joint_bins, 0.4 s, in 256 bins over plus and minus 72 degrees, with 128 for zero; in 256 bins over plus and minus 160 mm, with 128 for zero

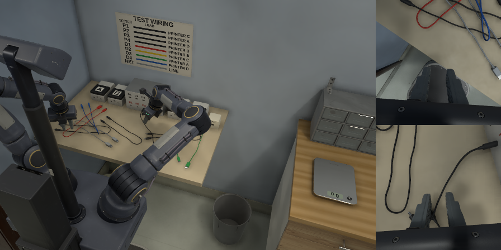R joints 23 59 55 85 -50 57 -39, 552 -51 74, 7 42 -91, 98 -17 0, 22. L joints -20 -4 -9 134 -38 50 63, 316 235 139, 18 10 -98, 50 -87 0, 24. Torso joints 516. Base. Camera -548 -595 1116, 72 21 -66, 31 -95 3

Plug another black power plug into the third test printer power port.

135 132 132 129 130 138 99 50 128 128 128 128 128 128 128 55 128 128 128 128
